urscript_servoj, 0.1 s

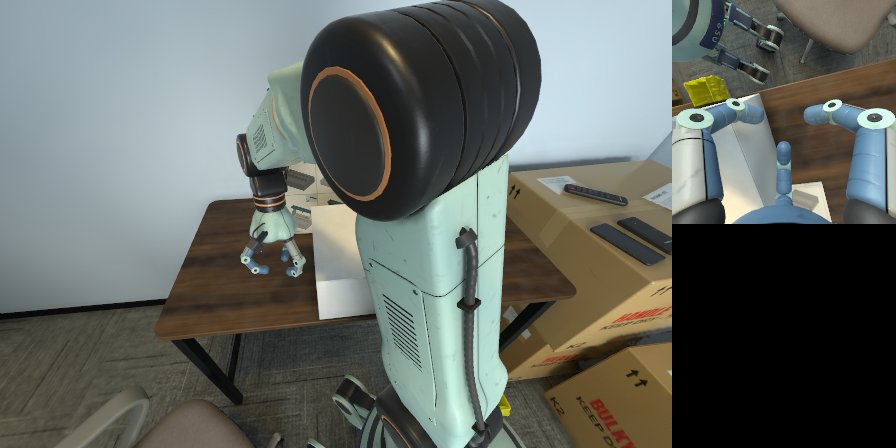R joints 22 1 111 12 71 -22, 323 -92 936, -16 20 -97, 98 -8 -18, 48, tips 0 -32 133, 28 16 133, -28 16 132. Torso joints 128. Base. Head -58 42. Camera 32 139 1384, 40 -63 -67, -85 -53 0
servoj([0.3912, 0.0088, 1.9374, 0.2170, 1.2454, -0.3897])
rq_move(169)
set_thumb([0.000, -0.032, 0.133])
set_index([0.028, 0.016, 0.133])
set_middle([-0.028, 0.016, 0.132])
set_torso([0.128])
set_base([0.000, 0.000, 0.0000])
set_head([-1.0097, 0.7324])

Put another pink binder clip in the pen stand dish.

servoj([0.2298, 0.0968, 1.9189, 0.2121, 1.2111, -0.4309])
set_index([0.027, 0.016, 0.132])
set_base([0.000, 0.000, -0.0001])
